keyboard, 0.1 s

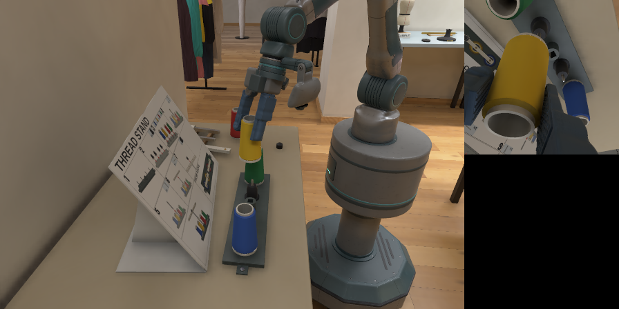R 48 352 679, -24 94 -26, 61 -6 -79, 48. Base. Camera 558, -1 51 86, 100 2 0

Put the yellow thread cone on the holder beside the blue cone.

> a1 f7 s21 q1 x10
